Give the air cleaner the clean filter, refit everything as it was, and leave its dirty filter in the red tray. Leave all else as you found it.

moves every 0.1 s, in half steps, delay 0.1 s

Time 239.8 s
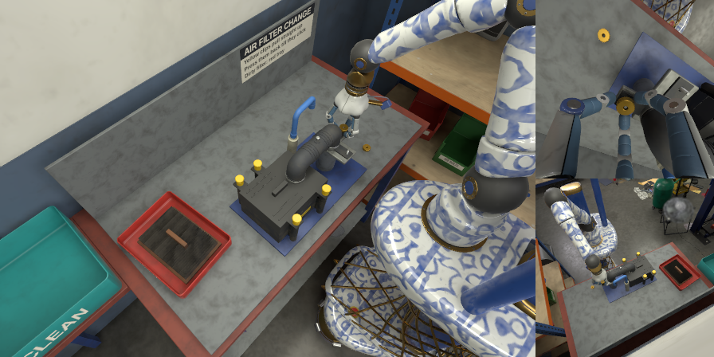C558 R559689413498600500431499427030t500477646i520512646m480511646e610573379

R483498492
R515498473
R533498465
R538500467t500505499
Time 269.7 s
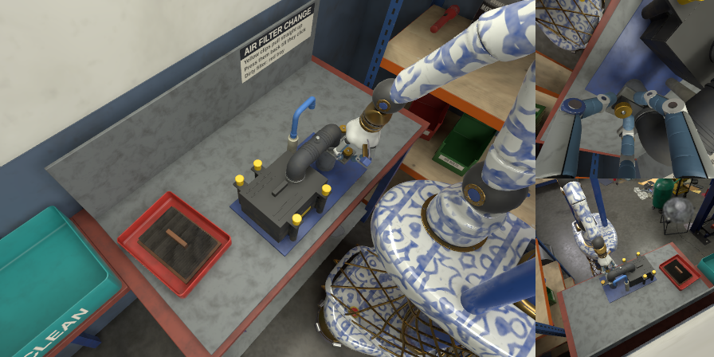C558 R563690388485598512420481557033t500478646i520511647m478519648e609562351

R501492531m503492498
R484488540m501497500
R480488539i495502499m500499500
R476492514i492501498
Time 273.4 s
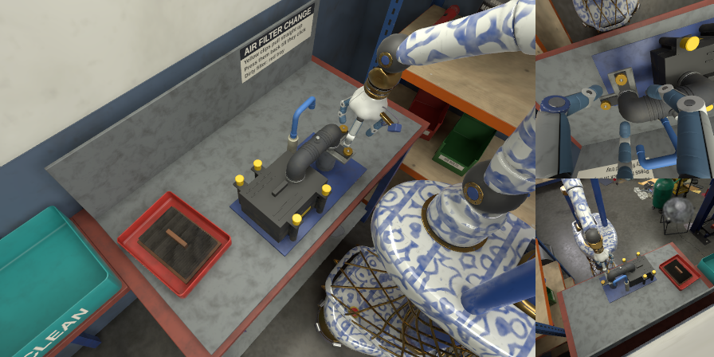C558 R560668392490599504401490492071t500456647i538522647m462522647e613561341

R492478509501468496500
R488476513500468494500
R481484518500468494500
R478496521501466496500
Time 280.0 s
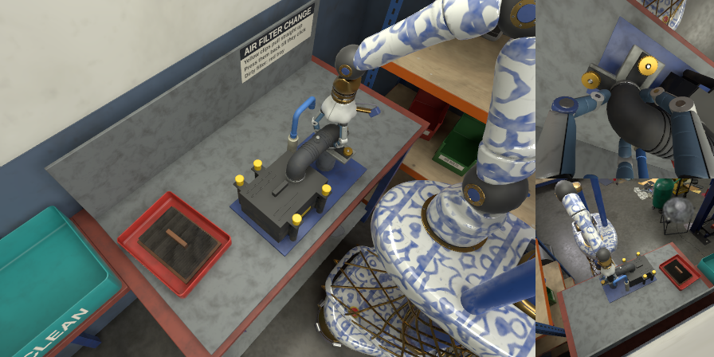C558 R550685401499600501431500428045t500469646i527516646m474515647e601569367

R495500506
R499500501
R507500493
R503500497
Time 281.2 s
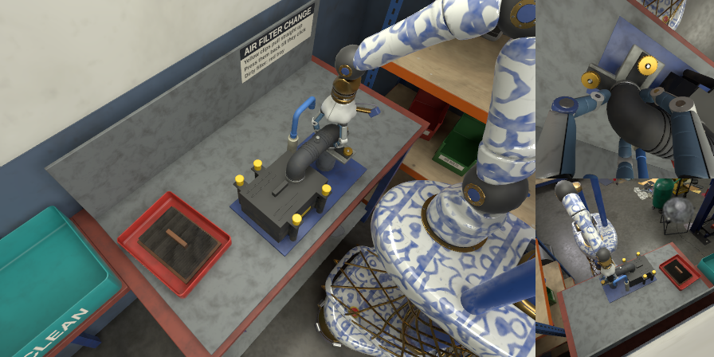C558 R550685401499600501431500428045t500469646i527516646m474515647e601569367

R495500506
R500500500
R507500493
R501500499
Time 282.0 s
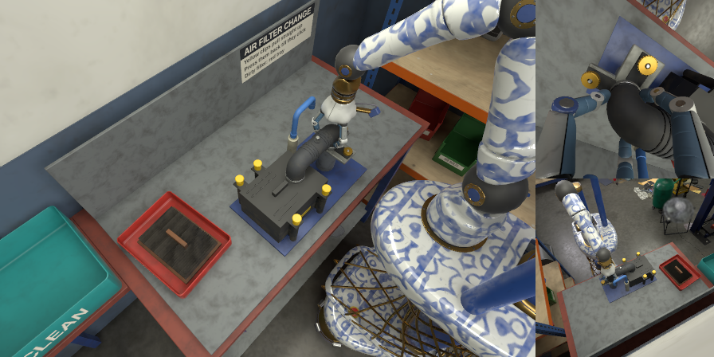C558 R550685401499600501431500428045t500469646i528516646m475515646e601569367

R495500506
R500498500
R507500493
R501500499
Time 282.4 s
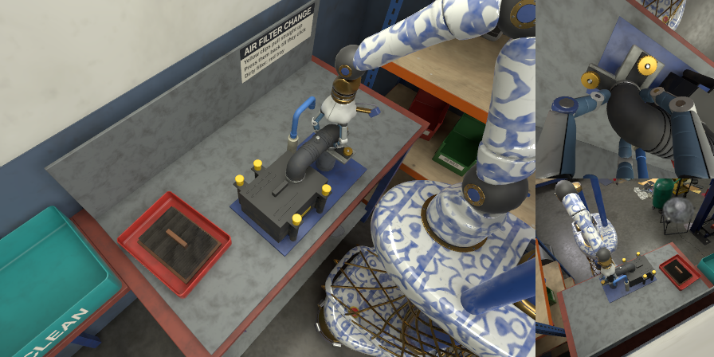C558 R550685401499600501431500428045t500469646i527516646m474515646e601569367

R493500504
R497498500
R505498494
R501500499
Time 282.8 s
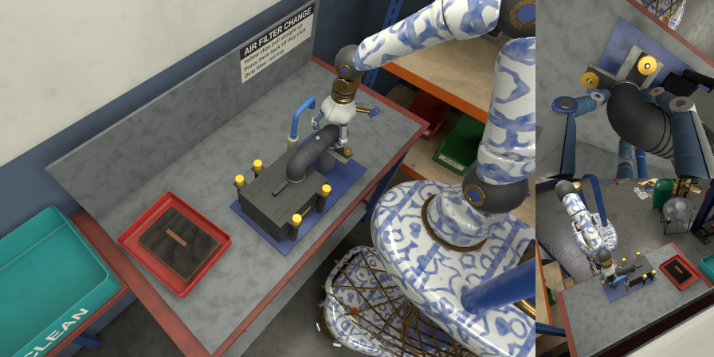C558 R549685401499600501431500428045t500469646i528515646m475515646e601569367

R495500506
R499498501
R507498493
R503500494
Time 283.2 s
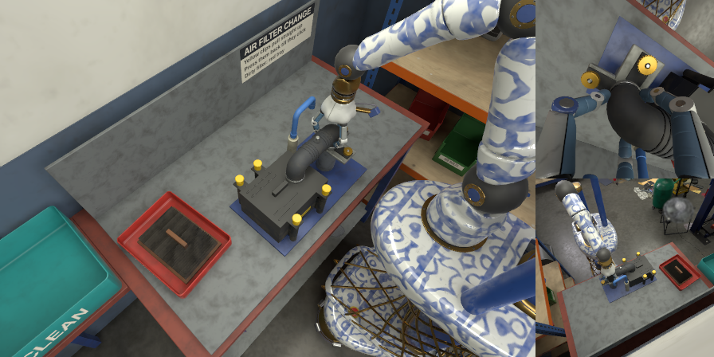C558 R550685401499600501431500428045t500469646i527515646m475515646e601569367

R496500502
R497498503
R501500501
hold
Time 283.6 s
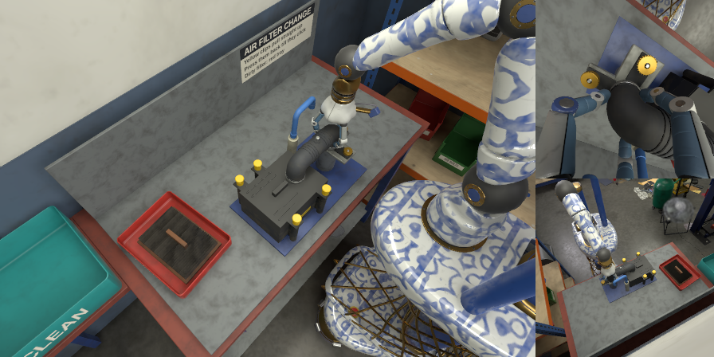C558 R549685401499600501431500428045t500469646i528516646m475515646e601569367

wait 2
Rt500512496i484490494m515491494
Rt500504499i495496499m505497499
Rt500499500i501500500m499500500
Rt500499500i501501500m499501500
Rt500498500i501501500m499501500
Rt500498500i501501500m498501500
Rt500494500i505502500m494503500
Rt500490500i509505500m489506500
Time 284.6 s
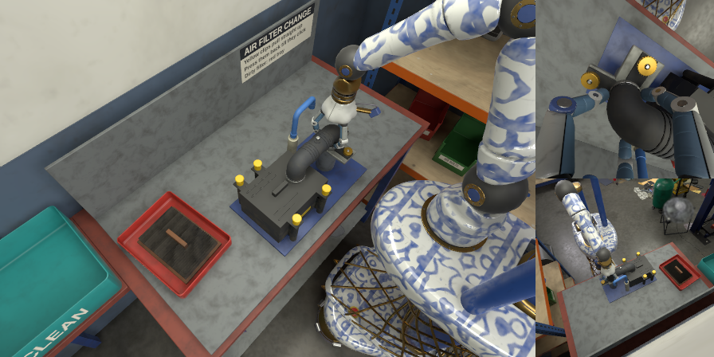C558 R549685401499600501431500428053t500465646i531518647m471517647e601569367

Rm491505500
Ri505503500m494503500
hold
hold
R500496500
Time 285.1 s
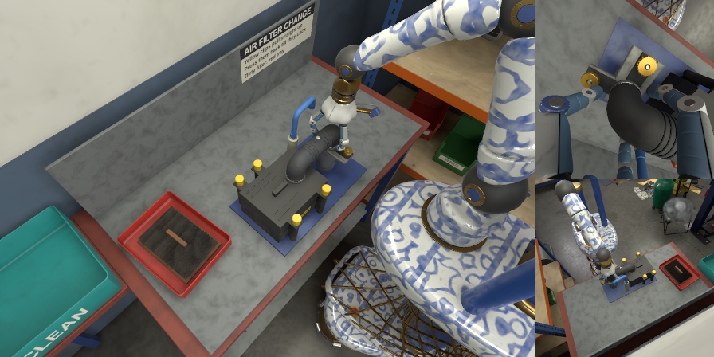C558 R549685401499600501431500428071t500457646i538522647m462522647e601569367

R500480500
R500462500
R500454500
R500452500t500502500i497499500m502498500
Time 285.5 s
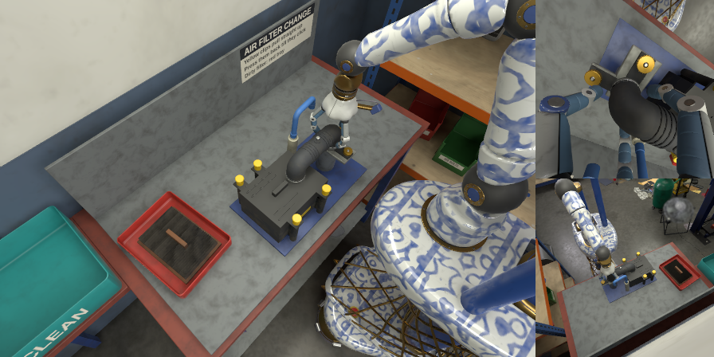C558 R549679401499600501431500428071t500457646i538522647m462522647e603567363

R503450503500498500500t500508500i492496500m507496500
R510452510500496500500t500512500i489494500m510494500
R532466530500490500500t500512500i489494500m511494500
R550490549497486500500t500511500i490494500m510494500
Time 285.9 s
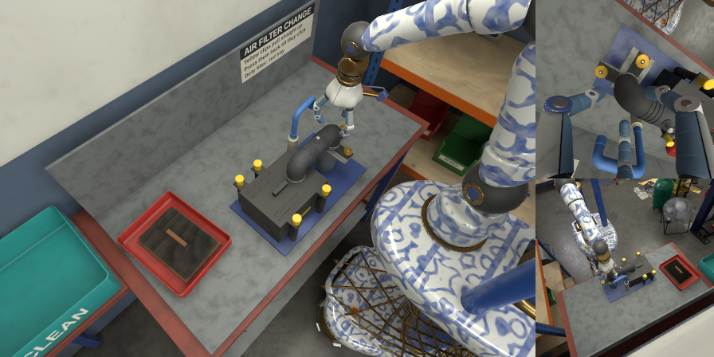C558 R551669403499600502433500426054t500466646i530518647m469518647e607565359

R546530548497484500500t500504499i494497498m506497498
R531562531500484500500t500501500i498499500m502499500
R516562515501486499500t500502500i497498499m503498499
R506544505501492499500t500508498i490494497m510494497
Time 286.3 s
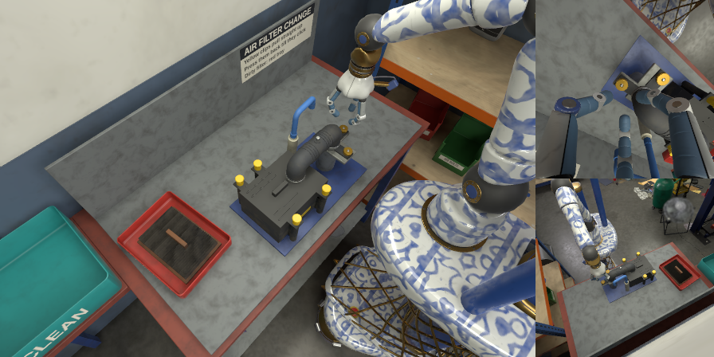C558 R560677412499600500442499419039t500472646i523514646m476514646e607567366

R501524501500496500500t500500501i500500501m500500501
R500508500t500505499i493496498m507496498
Rt500497501i505503502m496502502
R499500499
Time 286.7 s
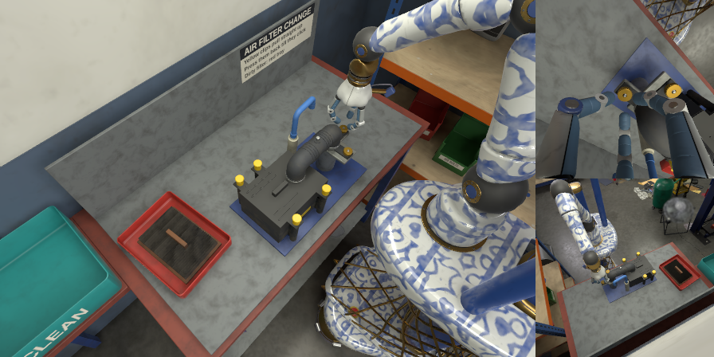C558 R560681412499600500444499417028t500476646i518511645m481511645e607568368

hold
R500500500
hold
hold
R500516500
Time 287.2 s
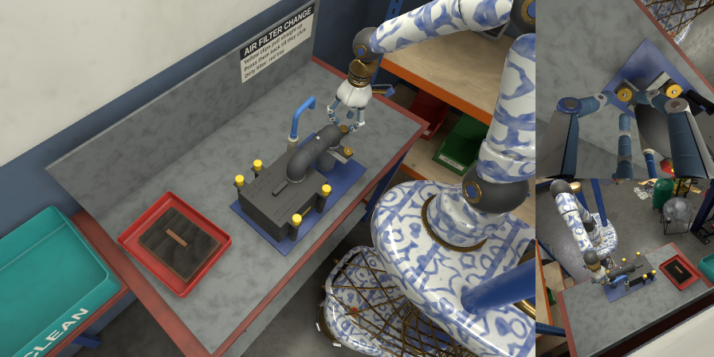C558 R560681412499600500444499417036t500474646i523513647m478513647e607568368

R500530500
R501534501501500499500
R501530501
R500518500
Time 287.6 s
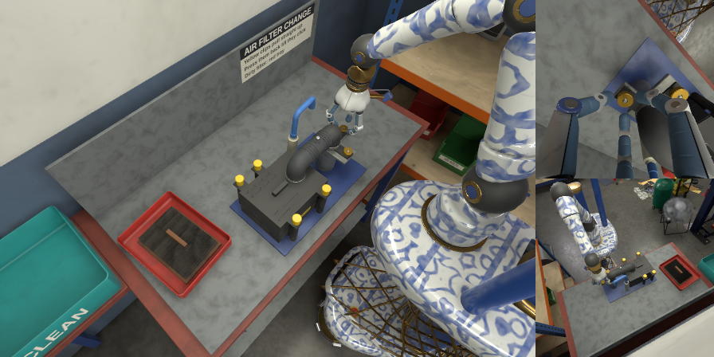C558 R560688412499600500444500417036t500474646i523513647m478513647e605570372

hold
hold
Rt500502500i497498500m503499500
Rt500504500i496497500m505498500
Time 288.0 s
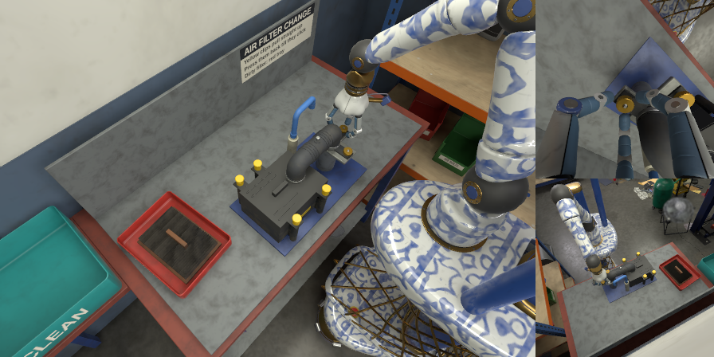C558 R560689412499600501444500417035t500474646i522513647m478512647e604571373

Ri495497500
Rt500504501i495497500m505497500
Rt500504501i495498500m504497500
Rt500505500i495497500m505497500
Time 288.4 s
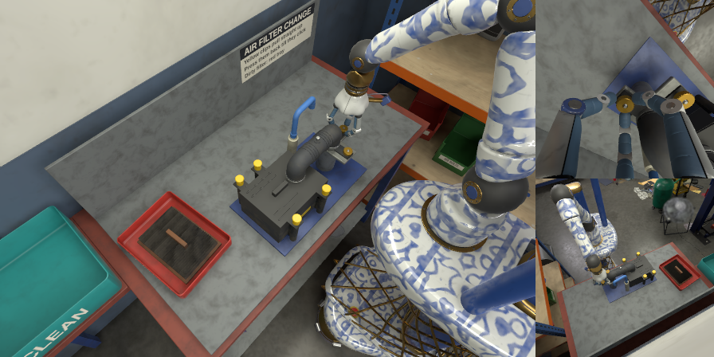C558 R560689412499600501444500417024t500479647i517510647m483510647e604571373

Rt500506500i499500500m500500499
Rt500506499m500500499
Rt500505498i492496496m508495496
Rt500509495i485491492m515491493
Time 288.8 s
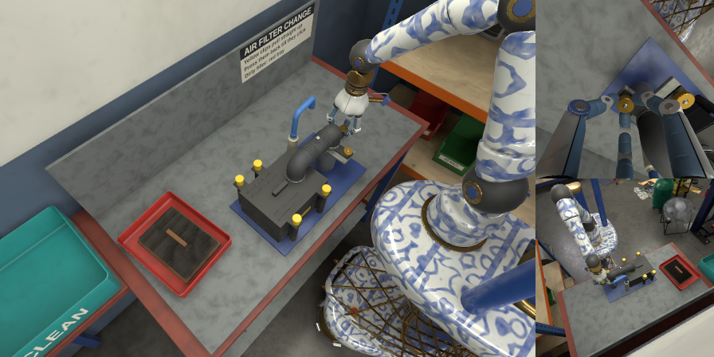C558 R560689412499600501444500417021t500483647i517510647m483510647e605571373

R500500500500498500500t500512493i481488489m520488489
R500500500500490500500m519490490
R500500500500482500500i482490490
R500500500500478500500m518493491
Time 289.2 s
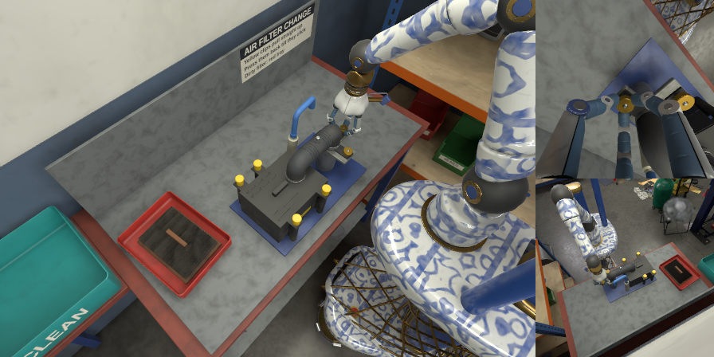C558 R560689412499600501450500413019t500483646i515510647m484507646e605571373

R501498501500478500500i483489490
hold
R500500500501496501500i484487490m520494490
hold
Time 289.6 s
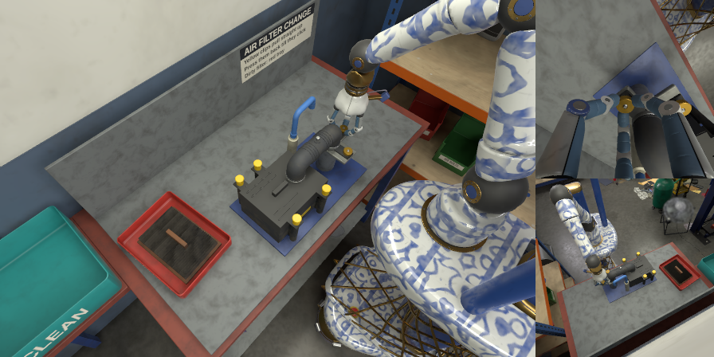C558 R560689412499600501459500409019t500483646i514511646m483507647e605571373

Ri485486490m521495490
R500500500500502500500
R500498500500512500500
R500498500500524500500
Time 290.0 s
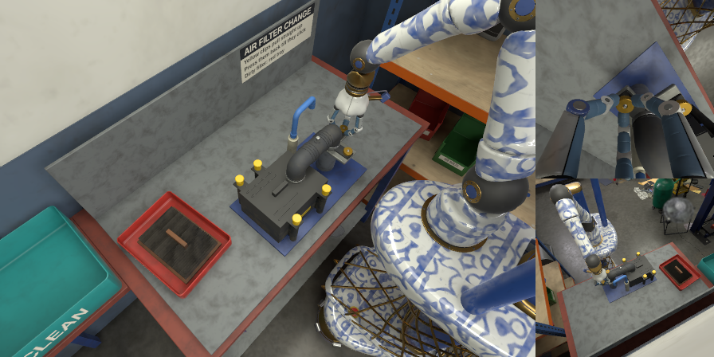C558 R560689412498600501455500411019t500483646i515510647m484508647e605571373

R500500500500530500500m521496490
R500500500500532500500
R500498500500532500500
R500498500500530500500m519493490
